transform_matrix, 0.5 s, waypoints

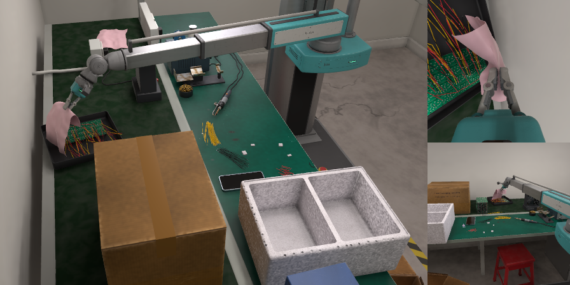R 263 -1163 901, 30 -67 -68, -5 -73 69, 3. Camera 1736 -1051 1861, -74 24 -62, 28 96 3
matrix: 0.952 -0.053 0.302 0.263 0.171 -0.727 -0.666 -1.163 0.254 0.685 -0.683 0.901; gripper: 0.003

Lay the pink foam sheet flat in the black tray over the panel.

matrix: 0.953 0.088 0.289 0.250 0.158 -0.960 -0.229 -1.096 0.257 0.264 -0.930 0.852; gripper: 0.006
